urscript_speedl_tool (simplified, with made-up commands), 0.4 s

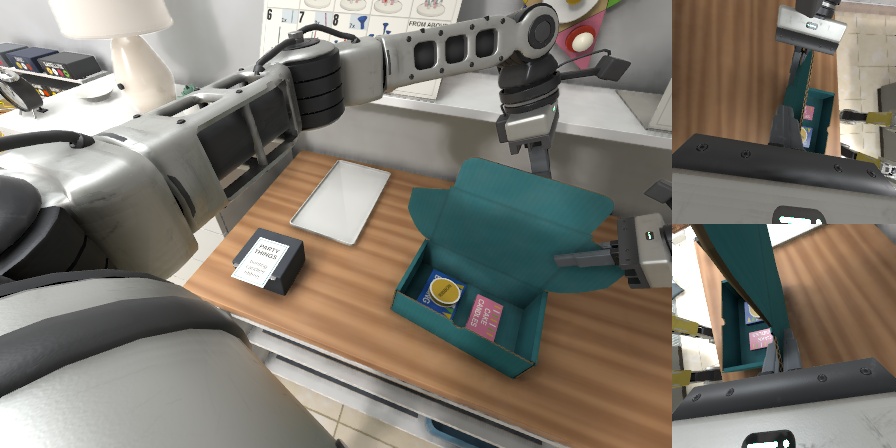R 395 391 295, -59 71 38, 56 2 83, 2. L 330 272 364, 44 85 -29, -56 0 -83, 0. Base. Head 40 46. Camera 565, 0 72 69, 100 0 0

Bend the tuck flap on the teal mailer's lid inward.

right: speedl(in_tool([0.000, 0.000, 0.000, 0.00, 0.00, 0.00]), a=5)
right: rq_move(255)
left: speedl(in_tool([-0.003, 0.108, 0.011, 0.00, 0.00, 0.00]), a=5)
left: rq_move(255)
set_base([0.000, 0.000, 0.000])
set_head([0.00, 0.00])
